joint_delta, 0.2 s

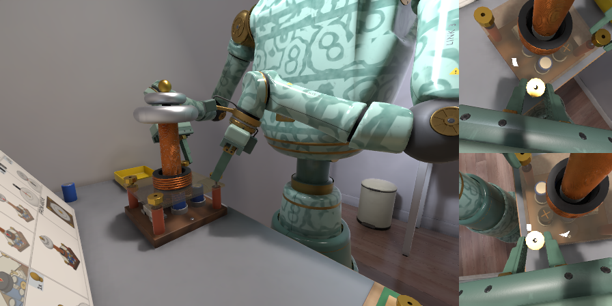R joints 7 32 -14 113 100 -118 -29, 342 -203 888, -7 46 -88, 99 14 0, 29. L joints 25 13 -67 114 43 -103 62, 326 -50 889, 35 -32 -88, -69 -73 -1, 29. Torso joints 406. Base. Camera 589 339 1046, -59 -77 -23, -79 61 -2

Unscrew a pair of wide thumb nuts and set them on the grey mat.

R506510500503513497507492 L500504507514510490502492 B500500500
